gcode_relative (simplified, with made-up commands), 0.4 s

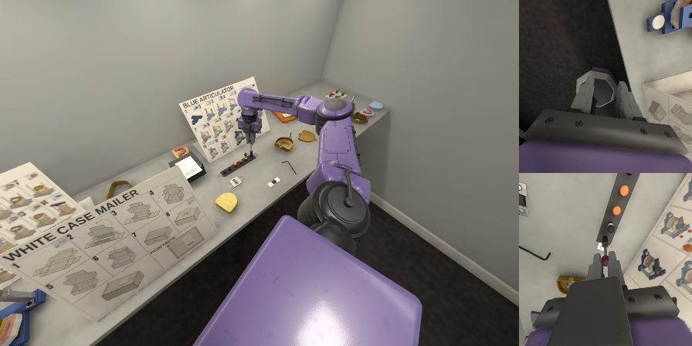R 503 -549 115, 0 0 -100, 96 29 0, 12. L 401 400 181, 0 0 -100, 72 -70 0, 39. Base. Head -54 52. Camera 95 -61 672, 36 -50 -79, -81 -59 0

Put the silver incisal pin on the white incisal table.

T1 G91 G1 X-0.4 Y0.0 Z34.5 A0.0 B0.0 C0.0 S0.0
